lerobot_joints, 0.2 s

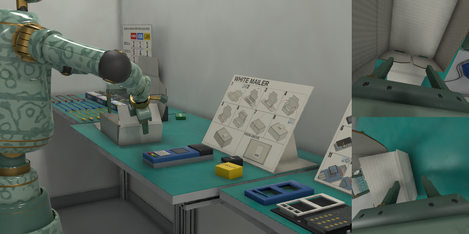R joints 79 61 -97 118 83 -42 79, 455 -165 89, 29 54 -79, -6 -81 -58, 57. L joints 68 34 -69 99 107 -121 7, 483 161 92, 0 1 -100, -100 6 0, 86. Torso joints 322. Base. Camera -182 -1698 450, 44 88 -20, 89 -45 0
{"right_j1.pos": 78.9, "right_j2.pos": 61.1, "right_j3.pos": -96.6, "right_j4.pos": 117.8, "right_j5.pos": 83.3, "right_j6.pos": -42.4, "right_j7.pos": 78.5, "right_grip.pos": 52, "left_j1.pos": 68.2, "left_j2.pos": 33.7, "left_j3.pos": -68.7, "left_j4.pos": 98.7, "left_j5.pos": 107.4, "left_j6.pos": -120.6, "left_j7.pos": 6.7, "left_grip.pos": 78, "t1.pos": 321.8, "forward.pos": 0.0, "left.pos": 0.0, "turn_left.pos": 0.0}

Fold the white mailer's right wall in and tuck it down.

{"right_j1.pos": 79.3, "right_j2.pos": 56.4, "right_j3.pos": -95.9, "right_j4.pos": 118.1, "right_j5.pos": 79.4, "right_j6.pos": -45.6, "right_j7.pos": 86.6, "right_grip.pos": 52, "left_j1.pos": 67.1, "left_j2.pos": 33.7, "left_j3.pos": -68.7, "left_j4.pos": 98.5, "left_j5.pos": 106.1, "left_j6.pos": -119.8, "left_j7.pos": 6.1, "left_grip.pos": 79, "t1.pos": 321.2, "forward.pos": 0.0, "left.pos": 0.0, "turn_left.pos": 0.0}
